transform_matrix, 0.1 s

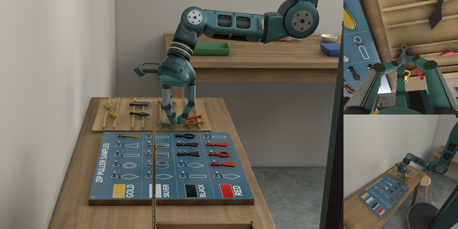R 396 63 834, -1 -1 -100, -61 -79 1, 8, tips 0 -6 153, 19 11 154, -7 4 154. Base. Camera 461 1393 1302, -4 -94 -33, -100 4 2
matrix: 0.791 -0.612 -0.006 0.396 -0.612 -0.791 -0.005 0.063 -0.002 0.008 -1.000 0.834; gripper: 0.008; thumb: 0.000 -0.006 0.153; index: 0.019 0.011 0.154; middle: -0.007 0.004 0.154
base: 0.000 0.000 0.000

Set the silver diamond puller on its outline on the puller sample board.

matrix: 0.791 -0.612 -0.006 0.396 -0.612 -0.791 -0.005 0.063 -0.002 0.008 -1.000 0.833; gripper: 0.000; thumb: 0.000 0.005 0.147; index: 0.007 0.004 0.147; middle: 0.007 -0.005 0.144
